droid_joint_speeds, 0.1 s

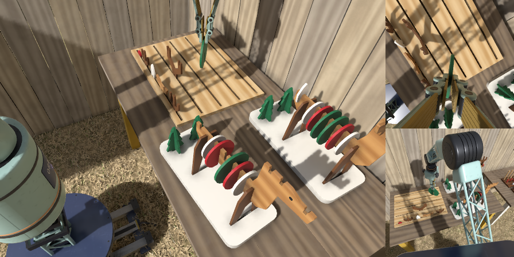R joints -8 33 97 1 49 -43, 811 106 314, 2 1 -100, 77 -64 1, 7. Torso joints 128. Base. Camera 336 -698 875, 31 57 -76, 89 -46 1

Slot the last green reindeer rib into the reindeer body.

[0.29, -0.19, 0.26, 0.08, -0.13, 0.10, 1.00, 0.000, 0.000, 0.000, 0.00]
